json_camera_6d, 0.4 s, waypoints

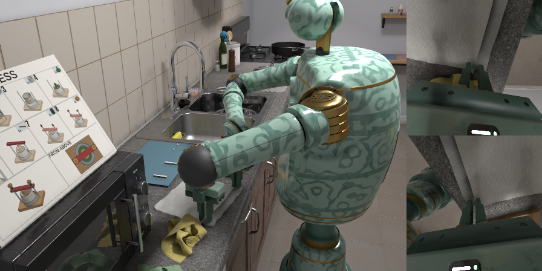R 118 170 1384, 4 92 39, -86 -17 48, 7. L 7 251 1209, 3 92 39, 87 17 -47, 16. Base. Camera 726, -4 -92 -39
{"right": {"position": [0.118, 0.170, 1.384], "rotation": [-0.508, 0.354, -0.786, -0.861, -0.168, 0.480], "gripper": 0.007}, "left": {"position": [0.007, 0.251, 1.209], "rotation": [0.500, -0.353, 0.791, 0.866, 0.172, -0.470], "gripper": 0.016}, "base": [0.000, 0.000, 0.000]}

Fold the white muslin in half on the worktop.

{"right": {"position": [0.116, 0.176, 1.388], "rotation": [-0.508, 0.353, -0.786, -0.861, -0.169, 0.481], "gripper": 0.009}, "left": {"position": [0.006, 0.256, 1.211], "rotation": [0.500, -0.353, 0.791, 0.866, 0.172, -0.470], "gripper": 0.013}, "base": [0.000, 0.000, 0.000]}
